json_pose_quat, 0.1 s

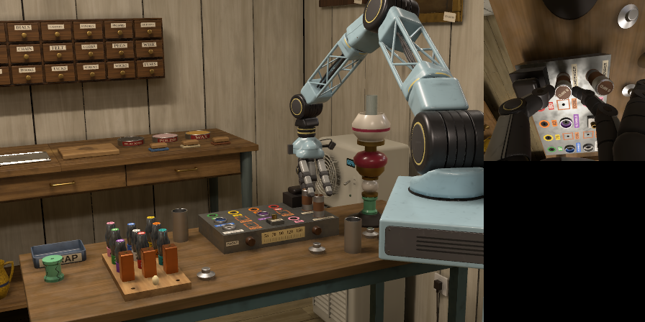R 513 -622 138, -1 0 -100, -53 85 0, 29, tips 0 -30 177, 30 125 157, 0 23 181, -30 126 155. Base. Camera 44 1346 669, 33 -92 -21, -94 -33 -3
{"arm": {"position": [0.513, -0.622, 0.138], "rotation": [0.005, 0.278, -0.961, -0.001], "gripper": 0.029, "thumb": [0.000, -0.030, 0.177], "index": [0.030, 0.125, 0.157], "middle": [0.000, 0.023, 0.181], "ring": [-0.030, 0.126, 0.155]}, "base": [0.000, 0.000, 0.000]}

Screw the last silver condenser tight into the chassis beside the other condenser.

{"arm": {"position": [0.514, -0.623, 0.136], "rotation": [0.004, 0.253, -0.968, -0.001], "gripper": 0.014, "thumb": [0.000, -0.018, 0.173], "index": [0.030, 0.127, 0.155], "middle": [0.000, 0.007, 0.176]}}
